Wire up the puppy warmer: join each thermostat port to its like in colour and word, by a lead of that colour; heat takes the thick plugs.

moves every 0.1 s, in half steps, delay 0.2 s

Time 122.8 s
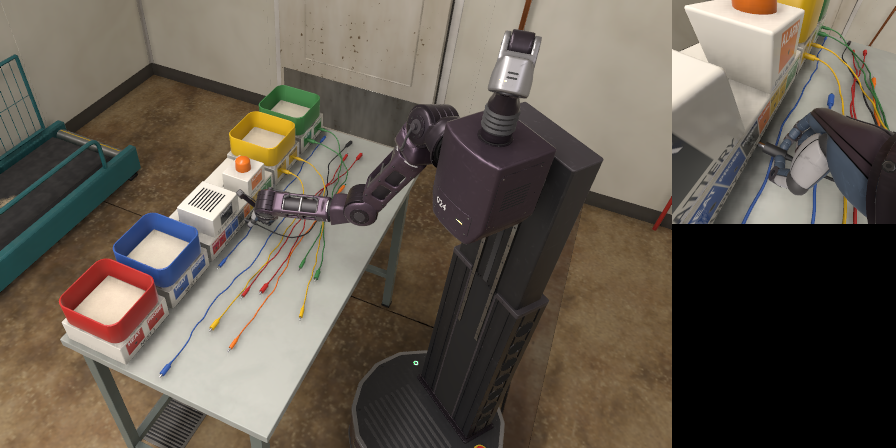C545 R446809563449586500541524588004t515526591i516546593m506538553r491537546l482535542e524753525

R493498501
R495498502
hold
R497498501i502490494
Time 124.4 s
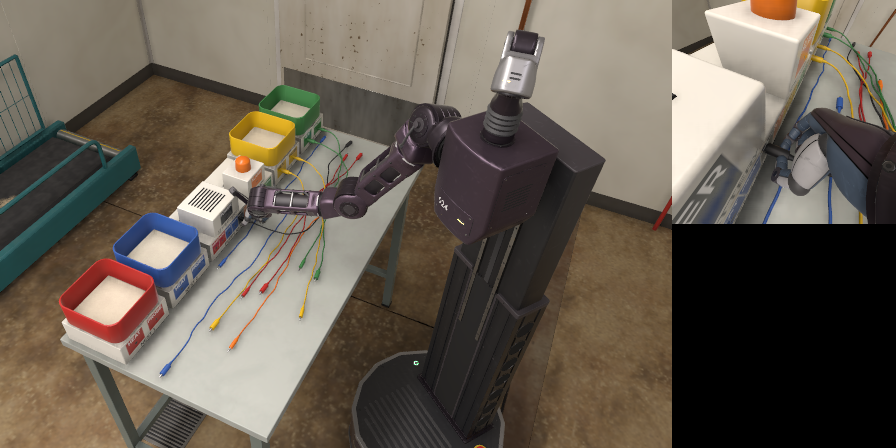C545 R442809565450587499541525588003t513527590i515546593m506538553r491537546l481535543e517749527

hold
R495500502
hold
hold
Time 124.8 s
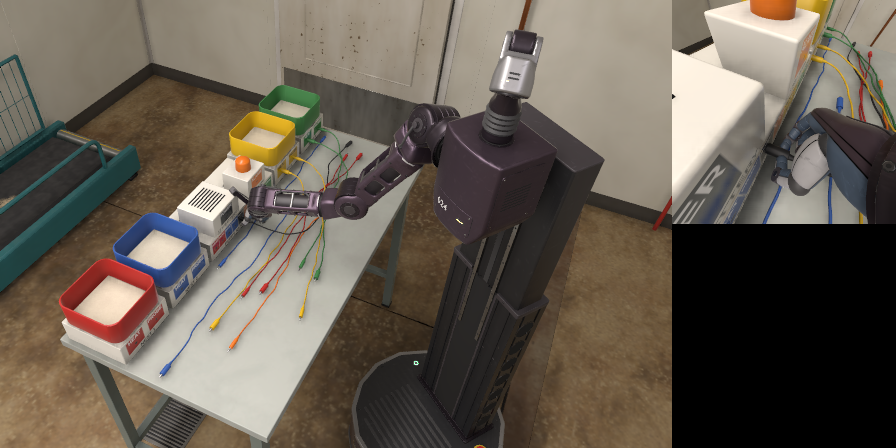C545 R442809565450586499541525588003t513527590i515546593m506538553r491537546l481535543e518749527

R500498500
R505498498
R505500498
R505500498
Rt503518489i505482486
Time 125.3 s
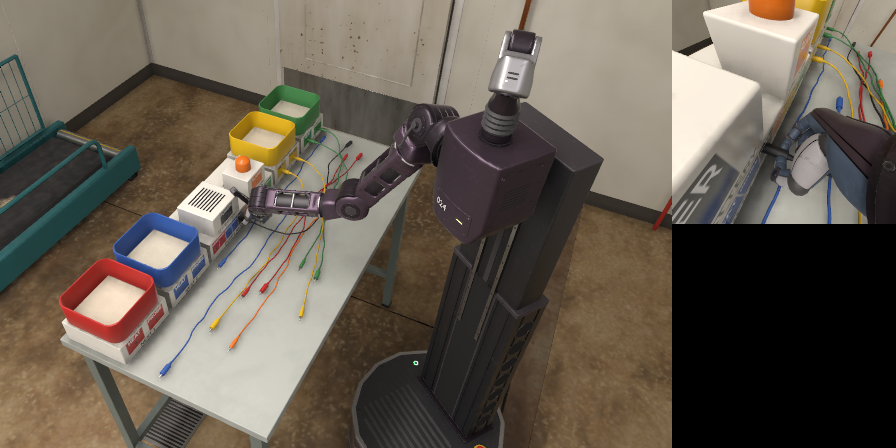C545 R442809565450586499541525588003t514526591i515546593m506538553r491537546l481535543e519750527

Rt501514492i503486490l500500499
Rt501511494i503488492
R503498499t500506498i501494497
R500498500t501500500i500499500l500500501
Rt500498500i500502500
Rt500496499i499504499
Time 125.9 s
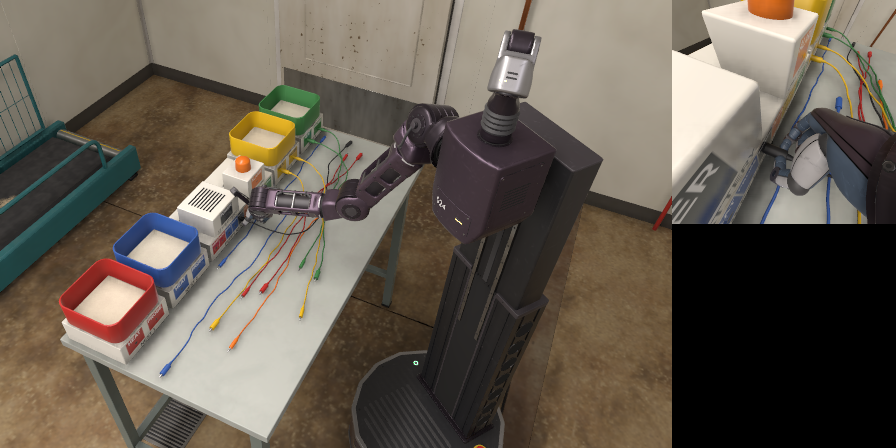C545 R442809565450586499541524588004t514525591i515546593m506538553r491537546l481535542e519750527

R503500499499500497500t500493499i499510498m500499502r500499502l501499502
R509500495496498494500t500495500m500499506l501499503
R515500491495498491500t500501500i499505500m500499507r500498505l501498504
R517500490496496490500t501504500i500501500r500499503l500500503
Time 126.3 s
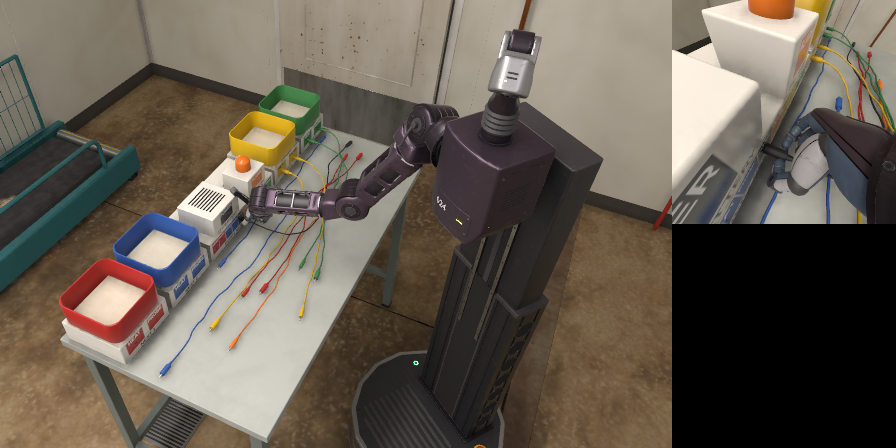C545 R443809564451587498541525588015t514519590i514555592m506537555r491536548l481534544e519750527

R513500490497498492500i500499500m500500504r500499505l500500503
R507500494498498495500t500502500r500499504
hold
Rt500501500l501500501
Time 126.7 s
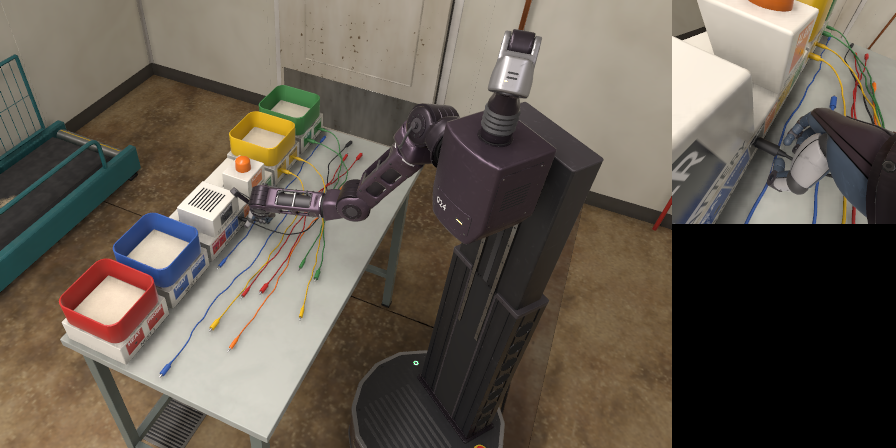C545 R445810563456590495541525588011t515523591i514556592m506536561r491534554l481534548e520751526

Rr500500501
R503498499t500498500i500502500
R505492498l500499501
R509484493
R510472480502496501500
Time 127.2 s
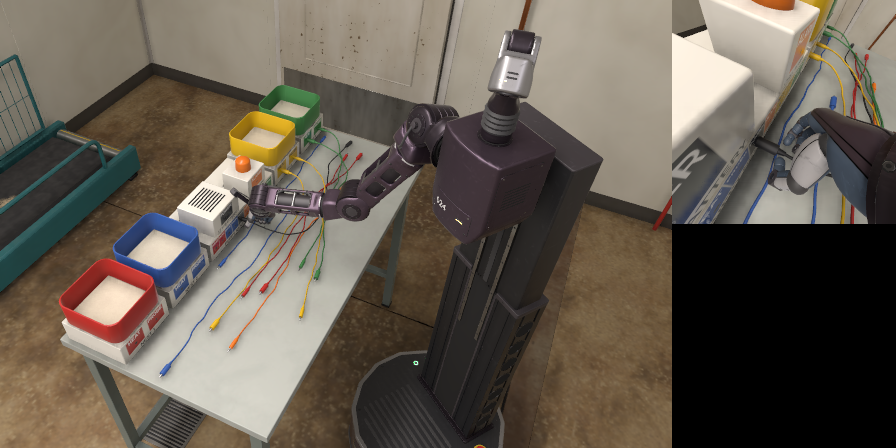C545 R446809563456590495541525588012t514522591i514557592m506536562r491534555l482533550e520751526

R512464466502488501500e526518468
R510460439504476500500
R507462416506464500500
R500468394508454501500
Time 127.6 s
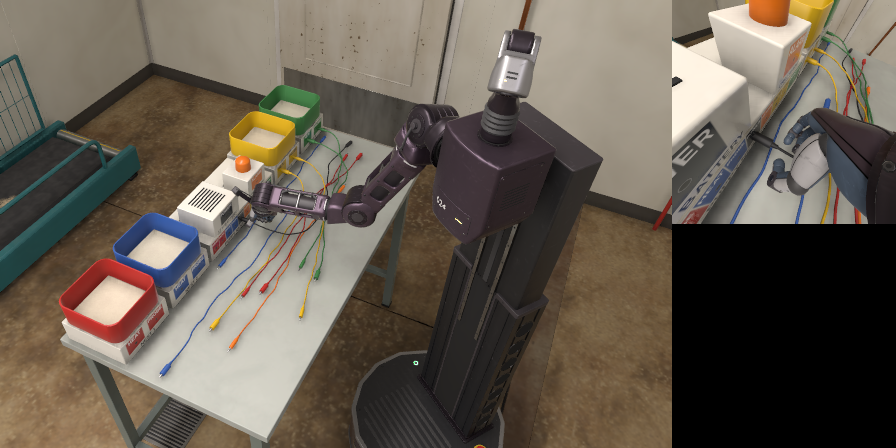C545 R447803557457590493534524591013t514522591i514557592m506536562r491534555l482533550e525754521

R496474384510448502500
R496482379509446504500
R495488377509444504500
R493494376508444506500e529510493
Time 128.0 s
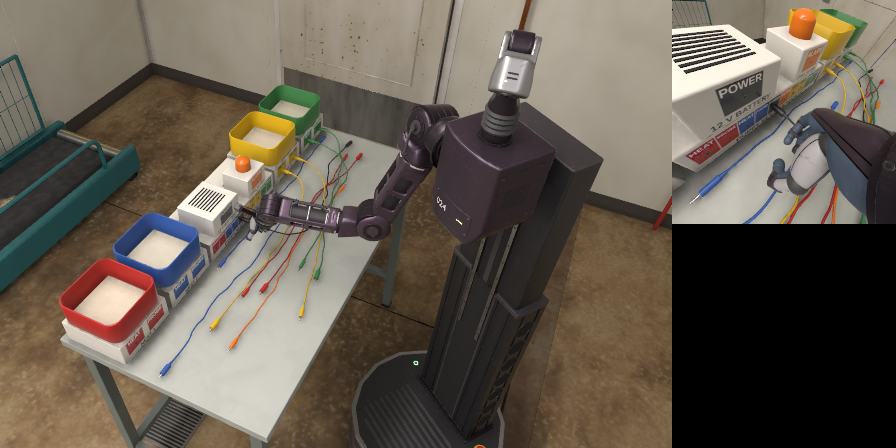C545 R447798535460590484502518598013t514521591i514557592m506536562r491534555l482533550e533758514

R493498376508444506500e522506500
R495500377506444507500e516504498
R495500377504444506500
R494500378505444509500
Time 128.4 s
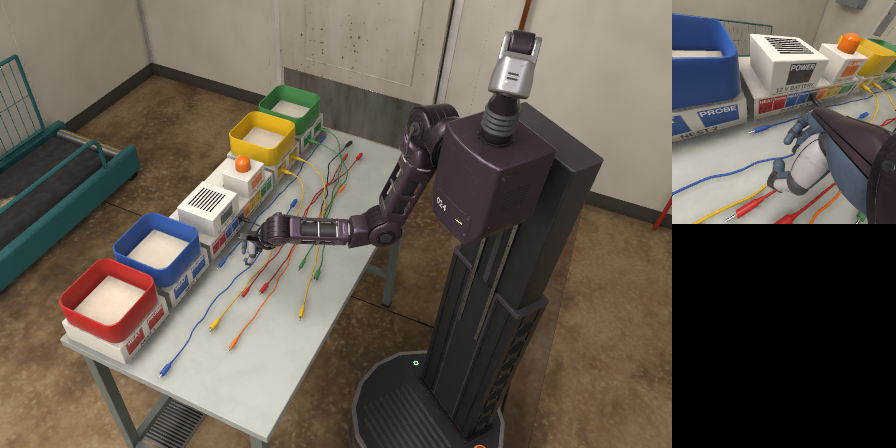C545 R446797510464590475464511593013t514521591i514557592m506536562r492534555l482533550e538759512

R493502380505446509500e488498512
R493510387503450508500e470494535
R494522398501454507500e456488543
R494532409500458506500e455484531
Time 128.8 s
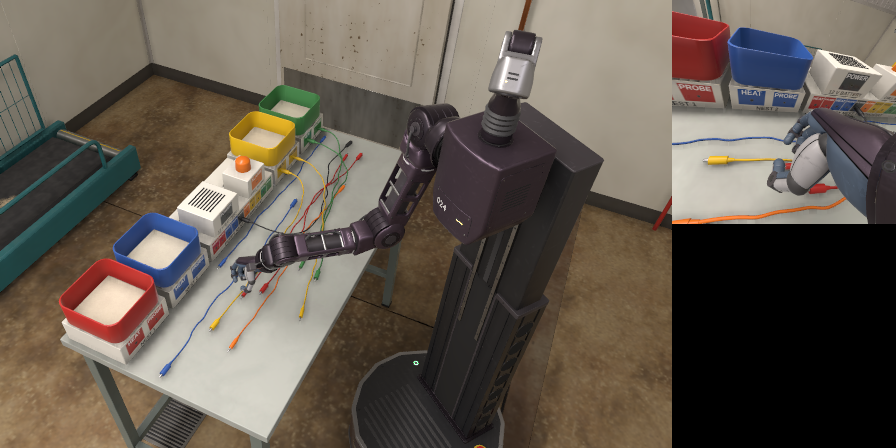C545 R445798486470589467433505574013t514521591i514557592m506536562r491534555l482533550e536759513

R497538419500462506500e456482517
R496540425500466506500e462484497
R496536436500470504500
R498528452501478503500
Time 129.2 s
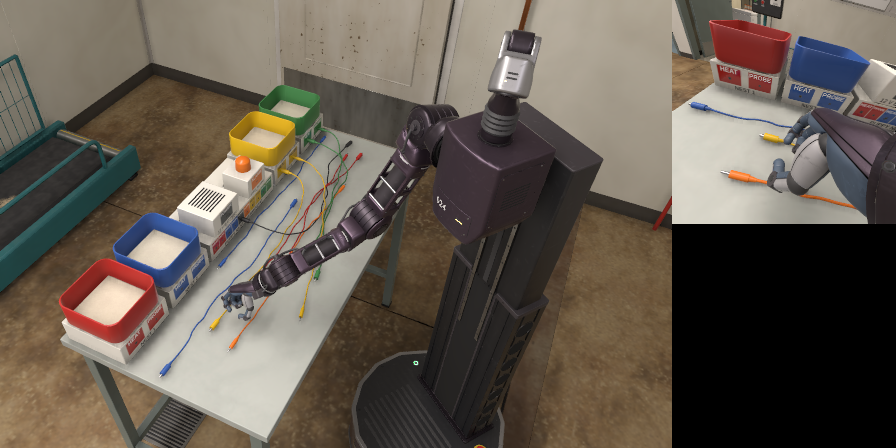C545 R444805469476588460416502554013t514521591i514557592m506536562r491534555l482533550e527755516

R500516470499484502500
R500506485499492502500
R500502496
hold
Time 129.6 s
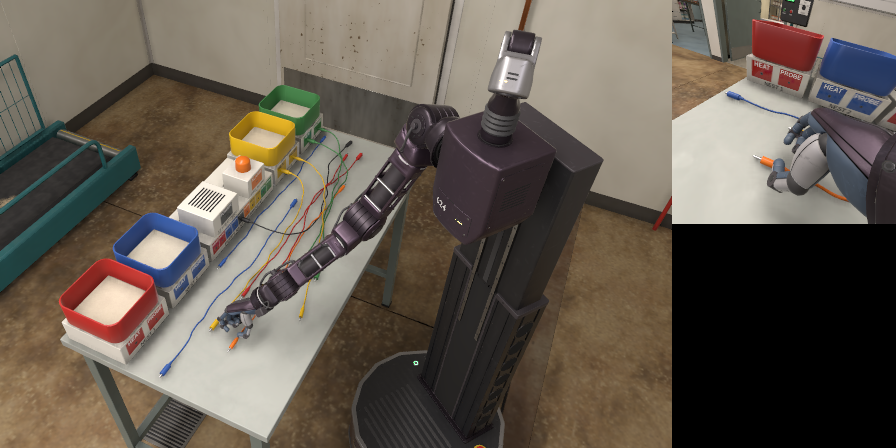C545 R444809462480588457410500543013t514521591i514557592m506536562r491534555l482533550e525754513

hold
hold
R505514498t500505500i500495500
R505530498
R506538496i500495500
